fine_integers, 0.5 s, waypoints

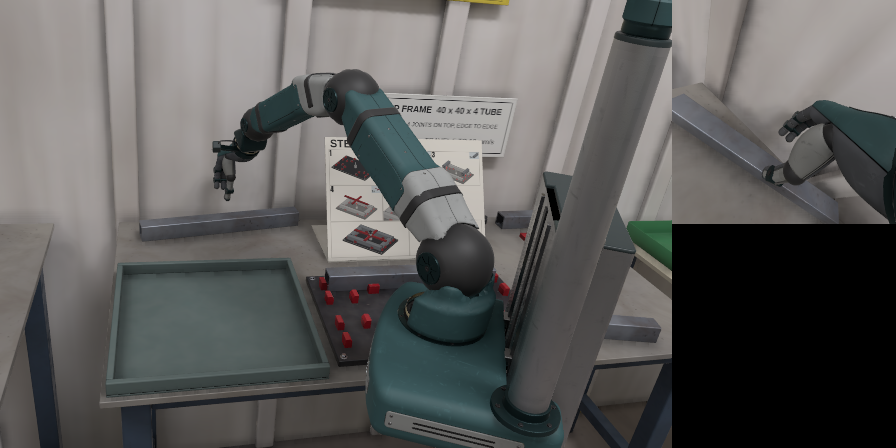R 615 -491 967, 10 8 -99, 61 -80 0, 54, tips 15 13 124, 22 81 126, 4 81 126. Base. Camera 104 852 1606, 15 -88 -44, -97 -22 11
61535,-49109,96659,-29314,-9877,-1855,5352,1503,1252,12417,2155,8122,12581,436,8085,12553,0,0,0

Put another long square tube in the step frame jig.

61787,-49770,87209,-29315,-9866,-1840,5370,1566,1182,12432,2154,8117,12583,435,8067,12549,1,0,2
